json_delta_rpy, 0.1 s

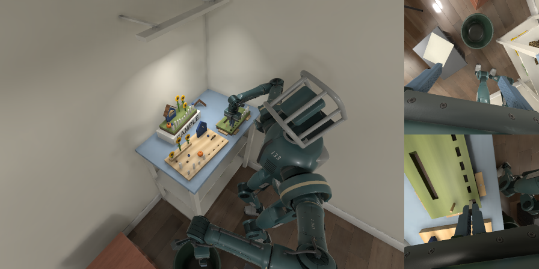R 208 -424 86, 1 1 -100, -72 69 0, 5. L 459 341 239, 0 0 -100, 0 -100 0, 110. Base. Camera 427 508 1060, 0 -66 -75, -100 7 -6

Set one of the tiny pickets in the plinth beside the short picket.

{"right": {"position": {"x": -14.8, "y": -16.1, "z": 0.4}, "rotation": {"roll": 0.1, "pitch": 0.2, "yaw": 0.5}, "grip": 0.00}}
